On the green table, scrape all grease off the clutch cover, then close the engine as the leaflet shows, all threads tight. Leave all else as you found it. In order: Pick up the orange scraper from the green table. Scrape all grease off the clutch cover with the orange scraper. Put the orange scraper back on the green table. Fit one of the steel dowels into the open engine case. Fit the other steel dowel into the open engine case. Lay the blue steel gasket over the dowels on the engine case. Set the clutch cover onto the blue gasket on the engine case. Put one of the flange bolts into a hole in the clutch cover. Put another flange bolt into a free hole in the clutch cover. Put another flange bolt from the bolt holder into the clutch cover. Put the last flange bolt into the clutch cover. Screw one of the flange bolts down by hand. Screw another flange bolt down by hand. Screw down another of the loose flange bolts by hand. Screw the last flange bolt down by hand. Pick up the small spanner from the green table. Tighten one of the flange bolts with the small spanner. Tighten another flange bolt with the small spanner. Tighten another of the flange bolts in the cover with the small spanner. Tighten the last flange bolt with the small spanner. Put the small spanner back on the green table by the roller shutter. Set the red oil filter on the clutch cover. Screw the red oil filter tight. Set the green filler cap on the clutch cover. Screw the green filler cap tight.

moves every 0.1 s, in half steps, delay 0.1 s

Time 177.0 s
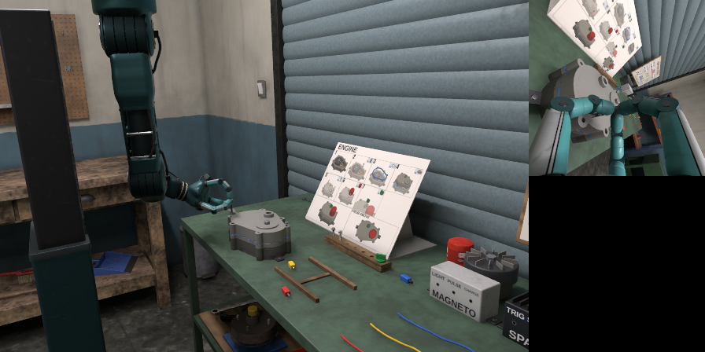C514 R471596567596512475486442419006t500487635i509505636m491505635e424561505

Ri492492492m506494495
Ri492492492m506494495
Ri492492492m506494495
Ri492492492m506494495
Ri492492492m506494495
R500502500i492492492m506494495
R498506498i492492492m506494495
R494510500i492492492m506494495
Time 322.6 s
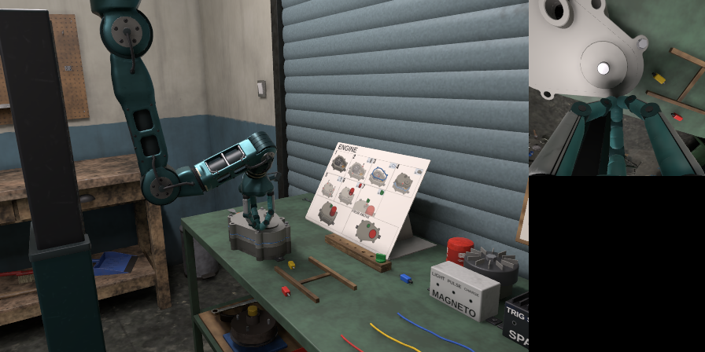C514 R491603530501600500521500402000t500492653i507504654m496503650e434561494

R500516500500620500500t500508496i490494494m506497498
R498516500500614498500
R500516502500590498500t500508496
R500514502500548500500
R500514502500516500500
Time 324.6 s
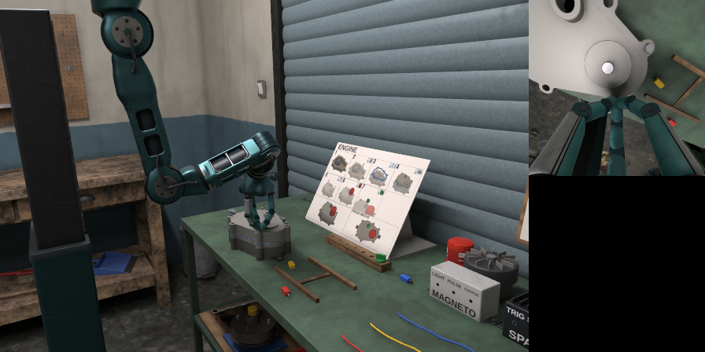C514 R491603530501600500526500403000t500492653i507504654m495503650e433561493

R498516500500622502500t500508496i490494494m506496498
R498516500500620500500
R498516500500614500500
R498506502500578498500
R500494502500534498500
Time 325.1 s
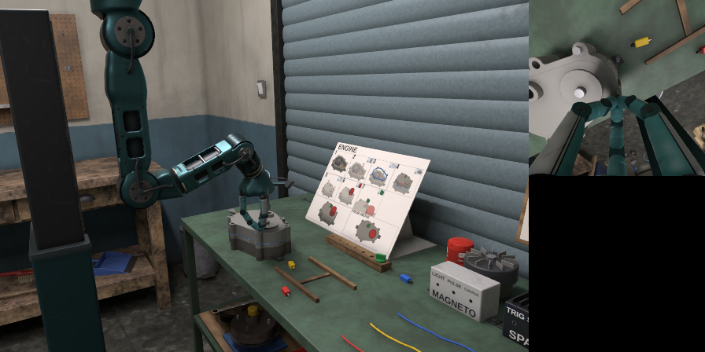C514 R491603530500600500435500424000t500492653i507504654m495503650e423562489

R500492502500476500500
R500494502500424500500i489494494m508495496
R500496500500394500500t500509495i488493493m509495495
R500498500500382500500t500510495i487492492m510494494
R502500500500380500500t500511494i486492491m511494493
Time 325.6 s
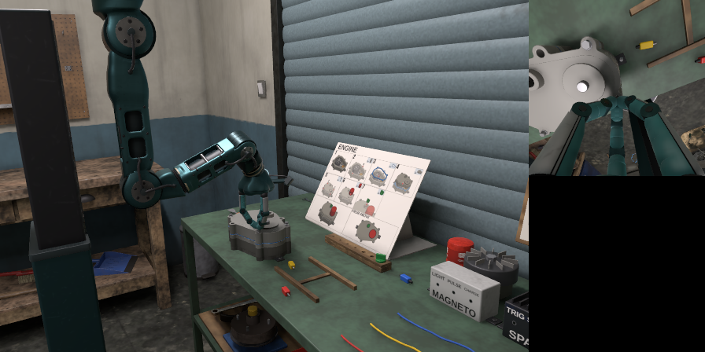C514 R491602530500600499463499407000t500492653i507504654m495503652e425562491

R504500500500380500500t500512494i485491490m512493493
R504508502500412502500t500513493i484491489m513492492
R502518502500460502500t500510495i487493492m510494495
R498520500500520502500t500504498i494496497m503498499
R498518498500578500500t500509495i488493492m509495495
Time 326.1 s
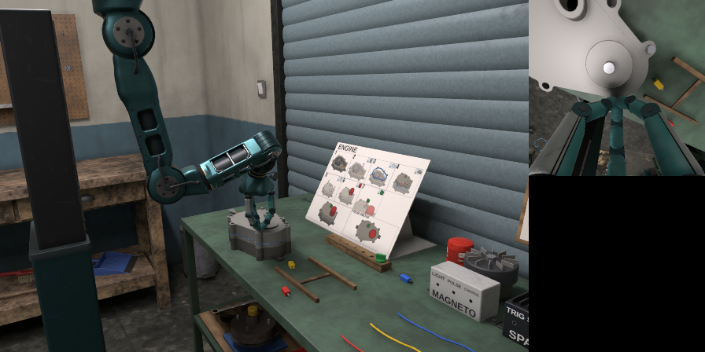C514 R491603531500600500545500411000t500492653i506504653m495503651e438561495

R498516498498612500500t500508496i490494494m506496497
R498516500498622502500m506497498
R498516500500620502500
R498516500500616500500
R498510502500592498500
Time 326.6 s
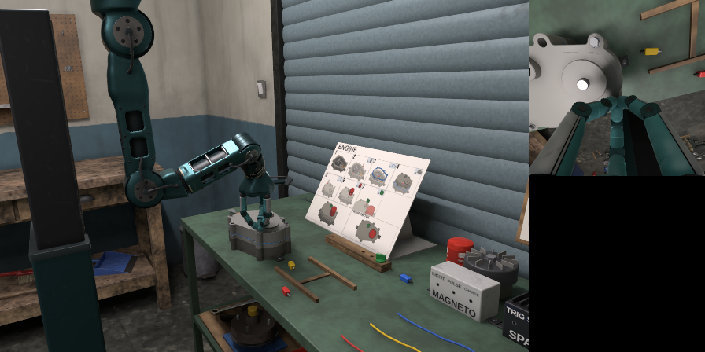C514 R491603530500600500457499410000t500492653i507504654m495503650e425562491

R498498502500548498500
R498492504500494500500
R500494502500438500500m507496497
R502496500500400500500t500509496i488493494m509495496
R502498498500384500500t500510495i487493492m510494494
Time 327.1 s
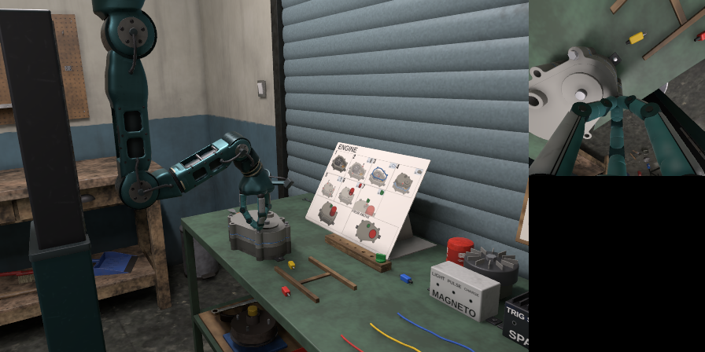C514 R491602530499600499440499420000t500492653i507504654m495503652e423562489

R502498500502380500500t500511495i486492492m511494494
R504498502502380500500t500512494i485491490m512493493
R504504502500400500500t500512493i484491489m513493492
R502516500500444502500t500512494i485491491m512493493
R500520500500500502500t500504497i494496496m503498498
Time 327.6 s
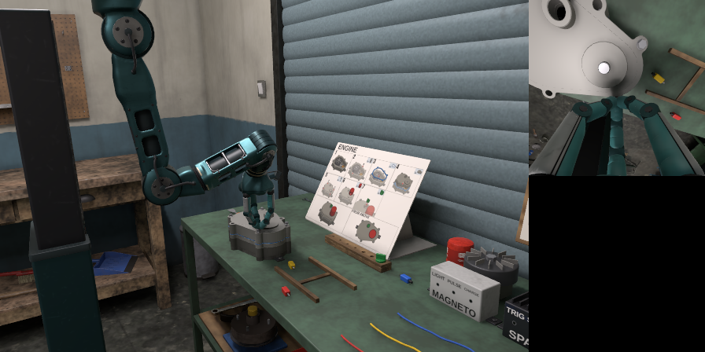C514 R491603530501600500538500408000t500493653i506504654m495503652e437561495

R498518498498562500500t500506497i491495495m505497498
R498518498498604500500t500511494i486492491m510494494
R498516500498620502500t500508496i490494494m506496498
R498516500500622502500
R498516500500618500500
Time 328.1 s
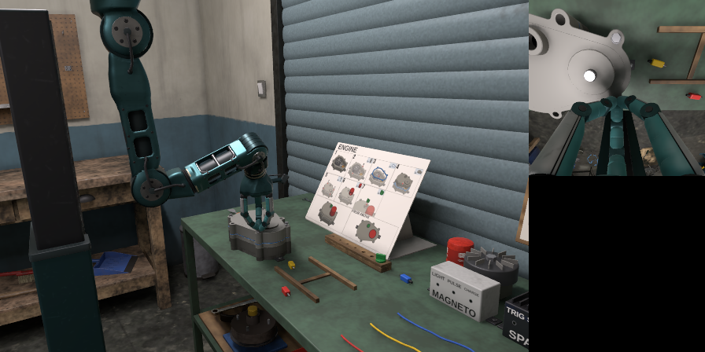C514 R491603530500600499484499401000t500492653i507504654m495503650e429562492

R498512502500602498500
R498502502500562498500
R500492502500512500500
R500492502500454500500
R500496502500410500500t500509496i488493493m508495496
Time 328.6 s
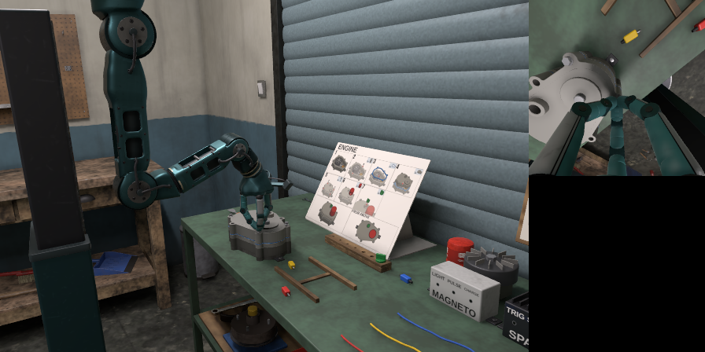C514 R491603530499600500427499432000t500492653i507504654m495503652e422562489

R500498500500388500500t500510496m509495495
R502498500502382500500t500511495i486492492m510494494
R504498500502380500500t500511494i485491491m511493493
R504502500500388500500t500512493i484491490m513493492
R502512500500428500500t500513493i483490489m514492492
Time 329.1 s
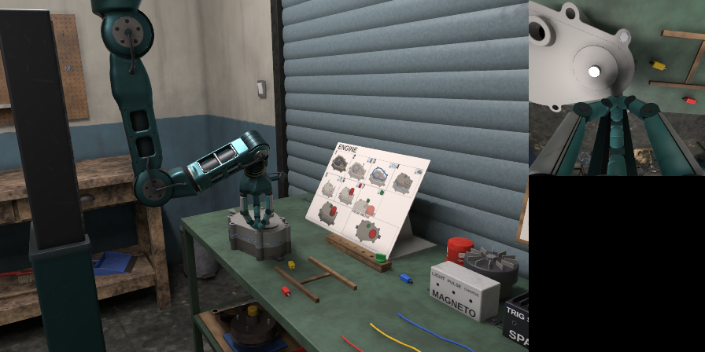C514 R491602530500600500515500401000t500492653i506504654m495503652e433561493

R500522500500482502500t500511494i486492491m511494494
R500518500498546502500t500504498i494496496m503498499
R500518500498594502500t500507496i491495494m506497497
R500518500498618500500i490494494
R498516500500622500500
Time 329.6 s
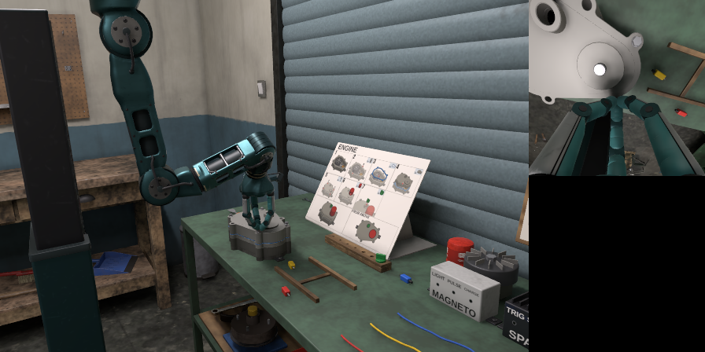C514 R491603530500600500513500401000t500492653i507504654m495503650e433561493

R498516500500618500500
R498514502500610500500
R500504502500576498500
R500494502500530498500
R500492502500470500500
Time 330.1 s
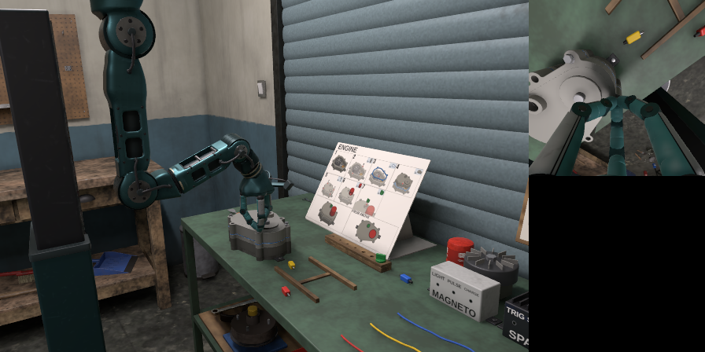C514 R491603530500600500426500432000t500492653i507504654m495503651e422562489

R500494502500418500500t500508496i489494494m508496497
R500496500500392500500t500509496i488493493m509495496
R502498498500382500500t500510495i487493492m510494495
R504500500502380500500t500511495i486492492m511494494
R504500502502382500500t500512494i485491490m512493493
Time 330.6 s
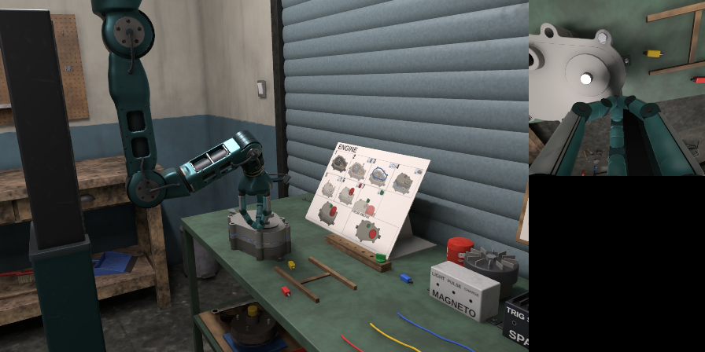C514 R491602530500600499487499401000t500492653i507504654m495503652e429562492

R502508502500416502500i484491489m513493492
R500520500t500509495i489493493m508495495
R500518500500528500500t500505497i494496496m504498498
R498518498498582500500t500507496i491495494m506497497
R498516498498612502500t500508496i490494494
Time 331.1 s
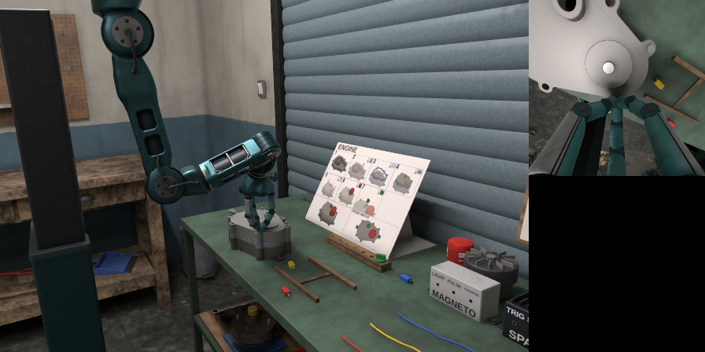C514 R491603530501600500537500407000t500492653i507504654m495503650e436561494

R498516500498622502500
R498516500500620500500
R498514500500616498500
R498514502500588498500
R500514502500544498500
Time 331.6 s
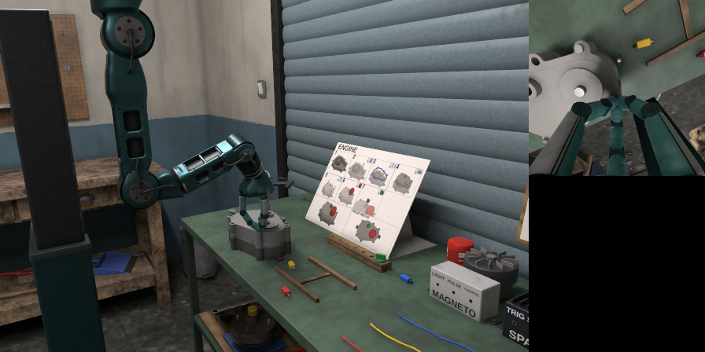C514 R491604530500600500438500422000t500492653i507504654m495503650e423562489

hold
hold
R500502502
R500490502500494502500
R500490502500454502500m507496498
